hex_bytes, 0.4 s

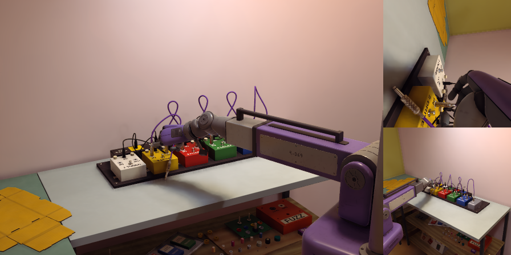R -110 694 1698, -27 70 66, -96 -18 -21, 10, tips 17 27 104, 17 68 106, 6 36 87, -8 31 78, -18 32 71. Base. Camera 797, -1 34 94, 100 2 0

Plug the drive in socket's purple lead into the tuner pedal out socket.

9097048804BE8D5891E54800800800800800800800800800800800800800800800800800800
